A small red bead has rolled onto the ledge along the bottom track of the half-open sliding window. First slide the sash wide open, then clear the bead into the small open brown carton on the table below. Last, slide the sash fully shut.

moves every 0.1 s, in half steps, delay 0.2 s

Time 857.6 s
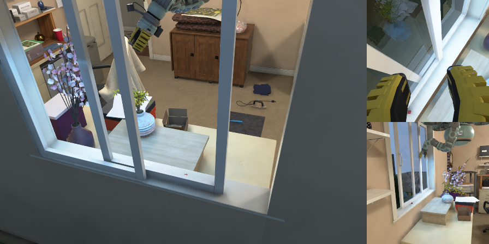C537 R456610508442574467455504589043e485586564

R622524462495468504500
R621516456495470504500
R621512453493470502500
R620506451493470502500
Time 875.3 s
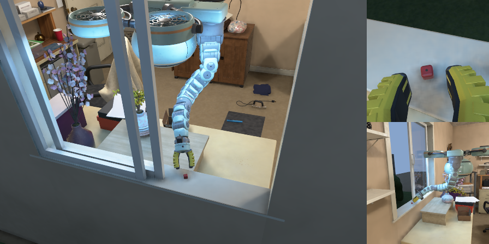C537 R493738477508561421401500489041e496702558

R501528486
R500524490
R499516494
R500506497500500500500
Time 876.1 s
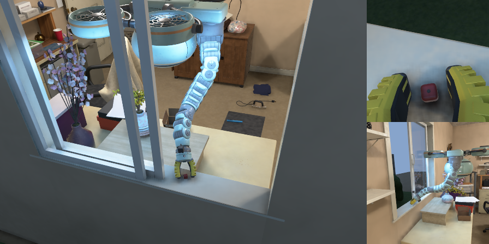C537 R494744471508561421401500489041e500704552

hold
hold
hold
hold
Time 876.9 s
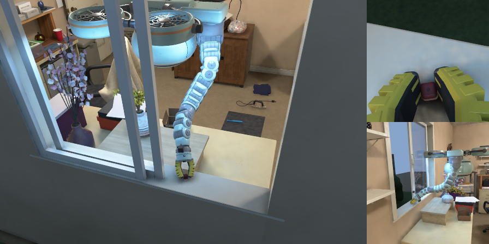C537 R494744472508561421401500490016e500704552

R501460521501502498500
R495446544505508496500
R486448568510516493500
R472470594518526489500
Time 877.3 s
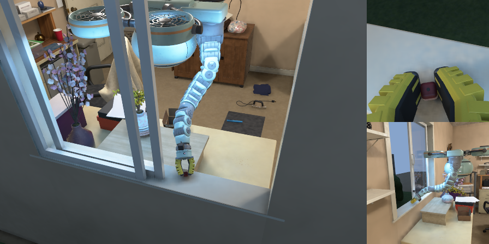C537 R494739475507562422400500491016e496701558

R461496608524534485500e464482581
R450512615526542485500e478496579
R449514617525548487500e486496575
R452518617527552488500e492492570
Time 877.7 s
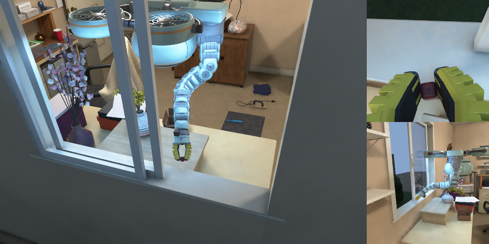C537 R489734491498570428400506508016e489697571

R453522618528554489500e502498564
R457524620527556491500e510504560
R461522621526556492500e513506555
R464522623526558492500
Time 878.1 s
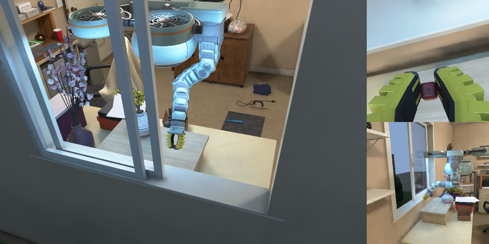C537 R479737515482582446410509543016e488696585

R467522623526558492500
R471522624526558495500
R475524626525558497500
R480524626524556498500
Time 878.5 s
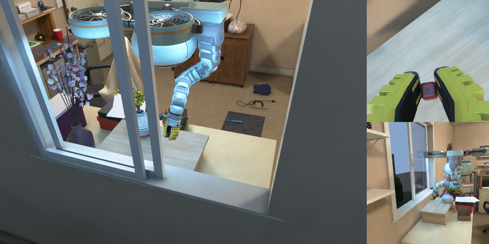C537 R472742540471591470434503575016e491697597

R485524626523556500500
R487524626523554503500e526502542
R491526628523552503500e526500545
R492530627520548503500e528500546
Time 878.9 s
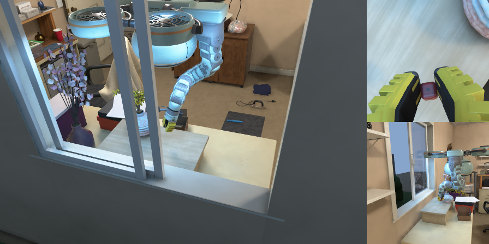C537 R467746565466594497467491594016e497699606

R496538625516546502500
R495546619513544500500
R494552614510540500500
R493552605508534499500
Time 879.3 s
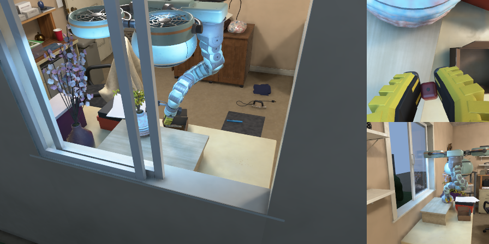C537 R466754594469592524505476597016e503700617

R494548594506530499500
R496538568504522498500
R498526546503516500500
R497514523
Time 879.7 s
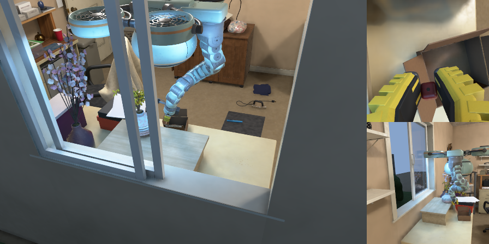C537 R464764613477591535526471592016e505702622

hold
hold
R501500498
hold
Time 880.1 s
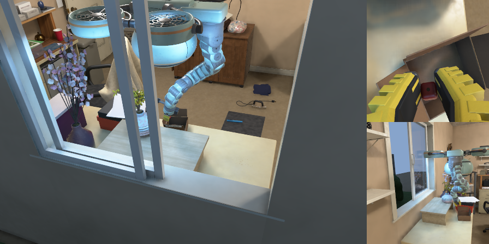C537 R464767619479590538532470590016e505704623

hold
hold
R503500500
hold
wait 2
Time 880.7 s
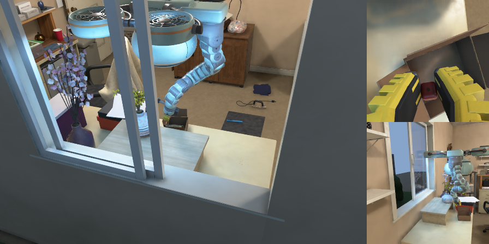C537 R464767619479590537532470590016e505704623

R503522512
R511546526e502512511
R521564539e504518515
R523570543
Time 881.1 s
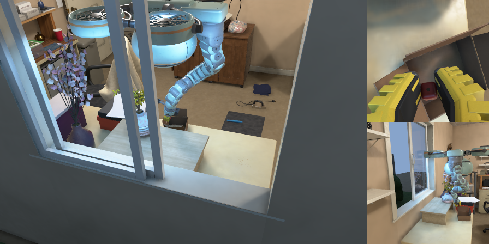C537 R464770620480591537532470590016e505704623

R526576545
R528578546
R527574543
R524568541
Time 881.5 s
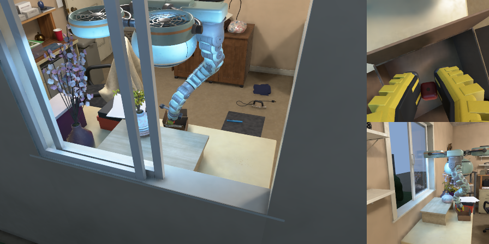C537 R470786629480590538532470590016e507710625

R521554531
R517538523502500501500
R512528517
R509524512500500500514
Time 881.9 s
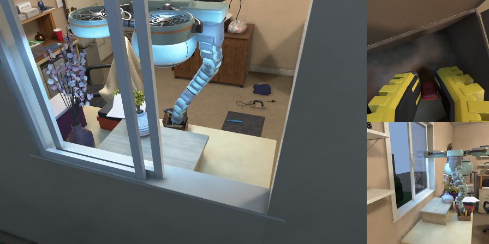C537 R474799636480590538532470590016e509717623

R504514508
hold
R501500498
hold
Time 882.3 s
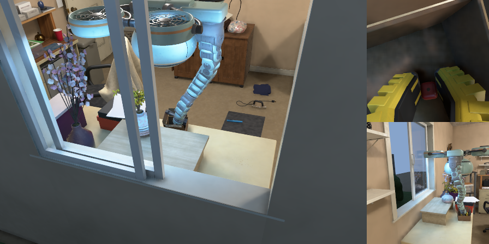C537 R476803638480590538532470590025e508720620

hold
hold
hold
R493480490
R484458478
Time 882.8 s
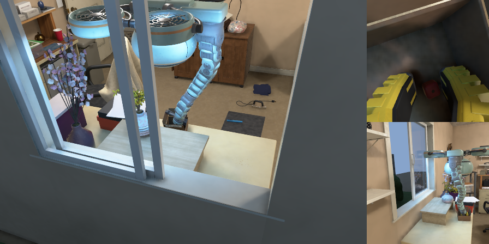C537 R476803638480590538532470590029e509720620

R479440471
R474432465e485458526
R473424459e476452519
R469414451
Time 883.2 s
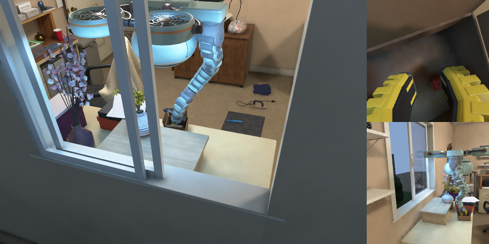C537 R473793634479590538532470590029e509716624

R468408446
R468404443e476452485
R474410432498494499471e491470476
R484424415496484502500e504488468
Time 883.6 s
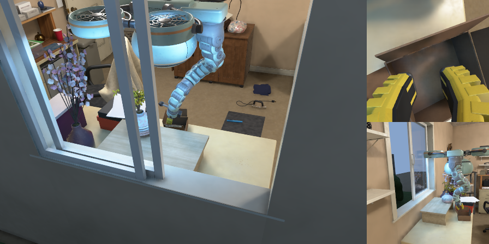C537 R466773622479590537532470590029e503703626

R494440392494474505500
R500452377492468507500
R502460371490464507500
R497464368485460504500
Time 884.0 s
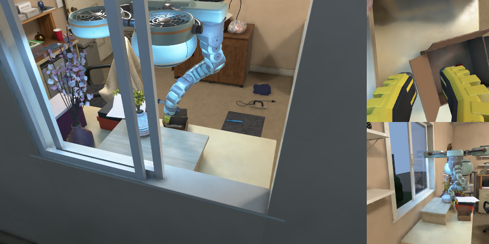C537 R464759602471591530518474595024e504701619

R493466367482458501500e462492451
R485464368480456500500e452484451
R479458371478456499500
R474452375477456500500
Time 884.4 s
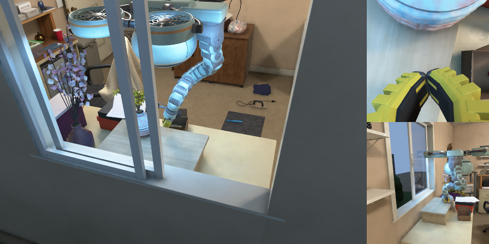C537 R463751575463592510490486598000e497699609

R473442377476454505500
R474434382477452507500
R475426388476452509500
R475418393474452511500
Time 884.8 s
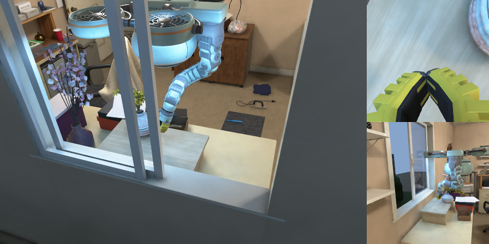C537 R459742553462592486463499593000e491697601

R480412397474452515500
R485404404474454518500
R492400408473454519500
R495394414471456521500
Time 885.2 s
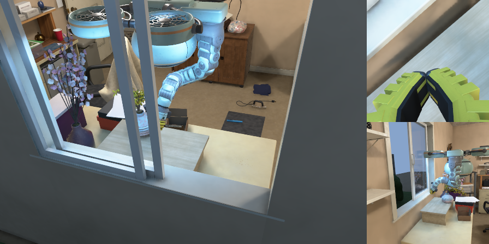C537 R455725532464584459434509574000e483691593

R502392421473456519500
R507386425474458521500
R508388430476460522500
R510394437480462520500
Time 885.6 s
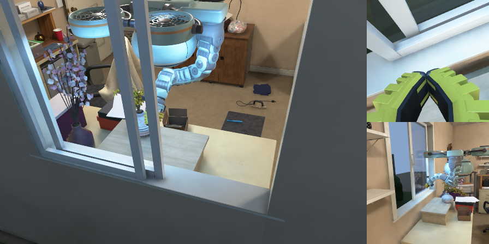C537 R454703514471569434413509548000e477684587

R510408447484468515500
R509430462489476512500
R505456476491486508500
R503482490
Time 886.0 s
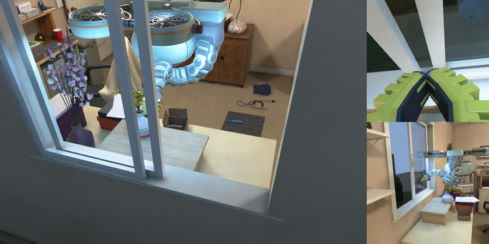C537 R457680502482555419403501523000e471676577

R500494497499498502500
hold
hold
R500500500
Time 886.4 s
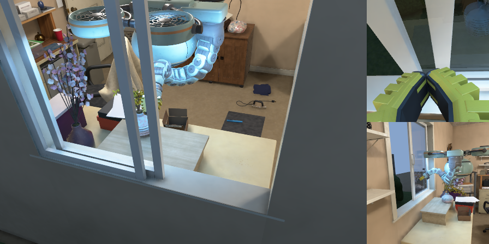C537 R457678500483554417402500520000e471675576

R500494500e500492500
R500482500e500482500
R500470500e500470500
R500462500e500462500
R500454500e500454500
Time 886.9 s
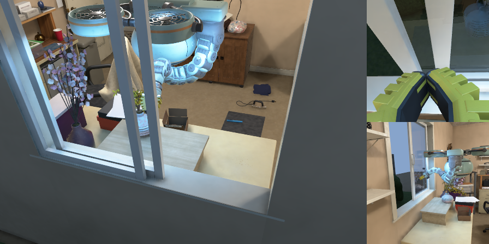C537 R457676500483554417402500520000e471673576

R500446500e498448499
R500442500e497446498
R500450500e498452499
R500456500e500456500
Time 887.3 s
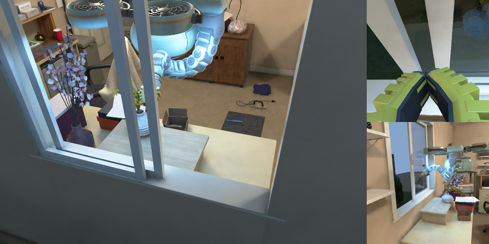C537 R457665500483554417402500520000e470664576

R500458500e500456500
R500454500e500454500
R500454500e500454500
R500458500e502456501
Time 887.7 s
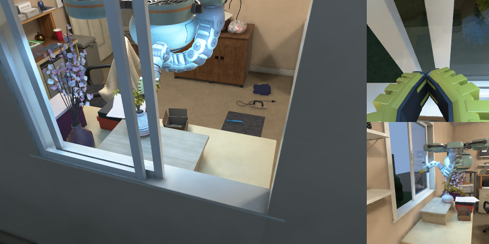C537 R457656500483554417402500520000e470655576

R500458500e502456501
R500456500e500454500
R500448500e498452499
R500454500e498456499
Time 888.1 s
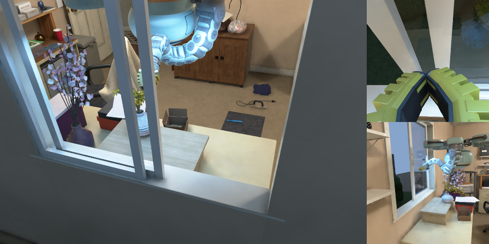C537 R457645500483554417402500520000e470643576

R500460500e500460500
R500464500e502460501
R500456500e500456500
R500456500e500456500
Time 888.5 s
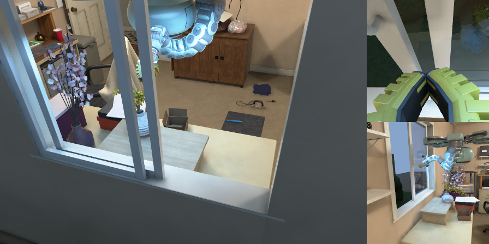C537 R457638500483554417402500520000e470636576

R500456500e500456500
R500458500e502456501
R500458500e502456501
R500464500e502460504
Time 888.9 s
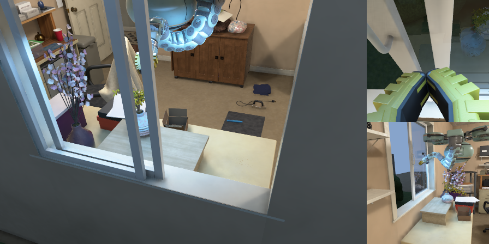C537 R457629500483554417402500520000e470627576

R500474500e502470504
R500484500
R500494500
hold
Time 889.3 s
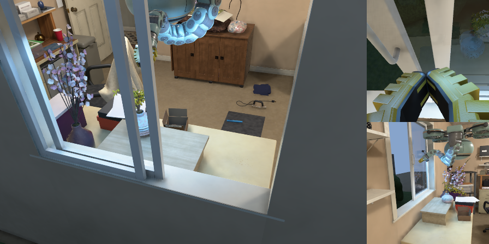C537 R457622500483554417402500520000e471619576

hold
hold
R494498478
R489498454
R491496438
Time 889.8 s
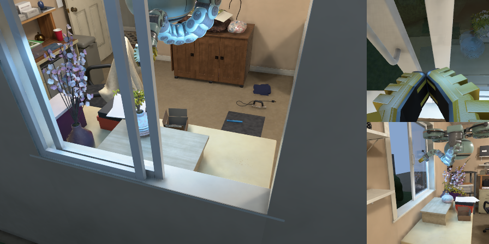C537 R457622500483554417402500520000e471619575

R496498439500500500500
R512498451
R526500469
R537500481499498502500
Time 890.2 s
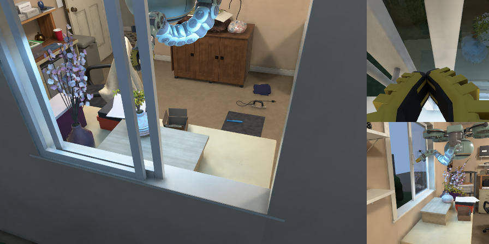C537 R455622490484554417402501519000e472618566

R543500483
R564500476500496500500
R589500465498492499500
R607500458498492499500
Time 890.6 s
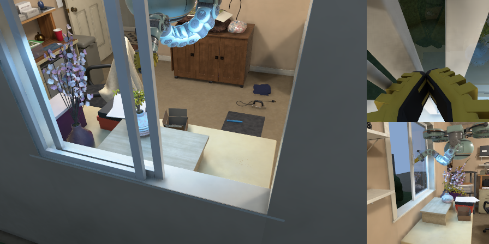C537 R461621485483553417402500520000e476618561

R617500458500492500500
R625500454500492500500
R625500454
R624500456497494500500
